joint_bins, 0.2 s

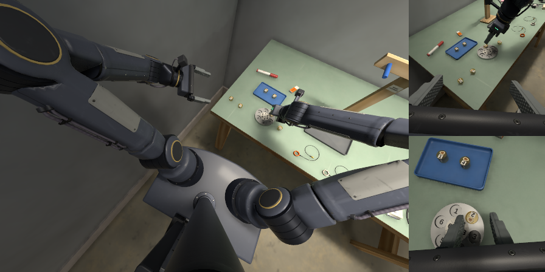R joints 20 41 33 117 74 -36 86, 519 -152 59, 54 5 -84, 10 -100 0, 42. L joints 22 -1 -4 130 57 53 40, 379 188 220, 47 -72 -51, -88 -43 -20, 110. Torso joints 538. Camera 23 25 676, 32 16 -93, 44 -90 0

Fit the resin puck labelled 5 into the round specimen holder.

139 111 127 143 132 133 132 96 128 128 128 128 128 128 128 255 128
